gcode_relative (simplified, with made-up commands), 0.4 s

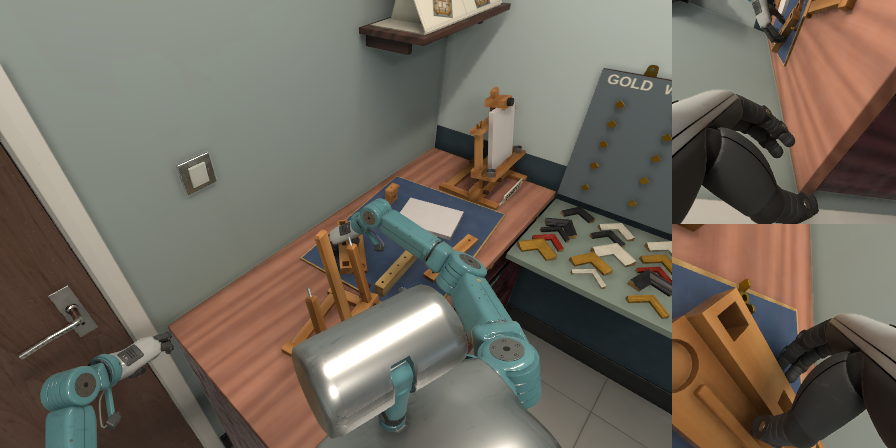R 752 -291 833, 36 -26 -90, 51 86 -5, 47, tips 15 16 124, 24 78 125, 6 78 125. L 619 308 899, 48 -4 -88, -29 93 -20, 50, tips 15 -14 124, 24 -80 125, 6 -79 125. Base. Camera -52 170 1696, 68 -37 -64, -52 -85 -6

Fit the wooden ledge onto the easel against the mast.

T1 G91 G1 X-0.1 Y0.1 Z-0.4 A0.0 B0.0 C0.0 S32.1
T1 M100 (thumb) -0.1 7.6 0.0
T1 M100 (index) 0.0 -8.0 0.0
T1 M100 (middle) 0.0 -9.6 0.1
